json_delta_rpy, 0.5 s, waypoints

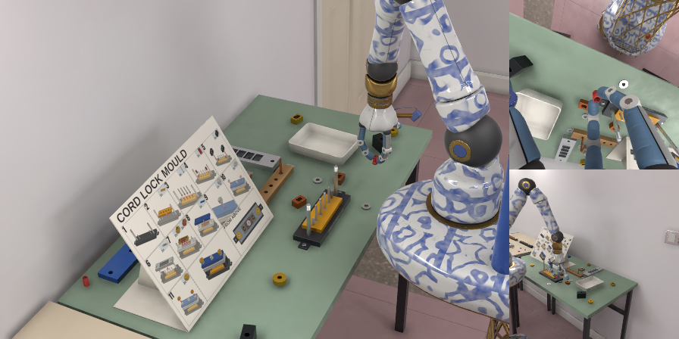R 330 -204 108, 1 -1 -100, 13 99 0, 81, tips 0 -118 122, 13 7 150, -12 6 148. Base. Camera -198 1341 1209, 41 -71 -57, -88 -46 -5

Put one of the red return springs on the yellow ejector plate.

{"arm": {"position": {"x": 61.4, "y": 99.5, "z": 26.7}, "rotation": {"roll": 0.3, "pitch": 0.1, "yaw": 6.8}, "grip": 0.46, "thumb": {"thumb_x": 0.0, "thumb_y": 0.1, "thumb_z": 0.1}, "index": {"index_x": -5.5, "index_y": -1.0, "index_z": -1.9}, "middle": {"middle_x": 5.2, "middle_y": -0.8, "middle_z": -1.9}}, "base": {"forward": -0.1, "left": 0.0, "turn_left": 0.0}}
